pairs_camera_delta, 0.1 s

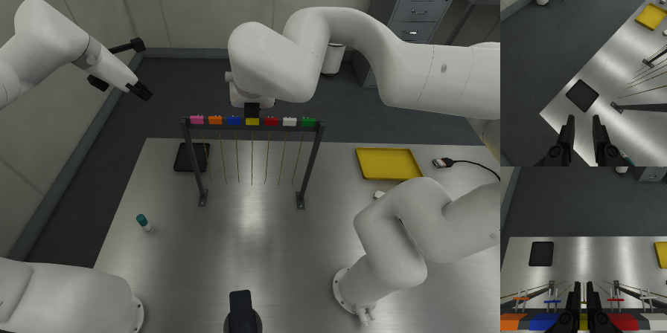R 7 -153 654, 1 12 99, 100 3 -2, 8. L -311 -217 719, 41 28 87, 62 61 -49, 24. Camera 802, 0 -63 -78

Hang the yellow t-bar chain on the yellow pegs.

R: position x=+1 y=-31 z=-7 rotation rx=+0.0 ry=-0.1 rz=+0.0 grip=+40 | L: position x=+0 y=+0 z=+0 grip=+40
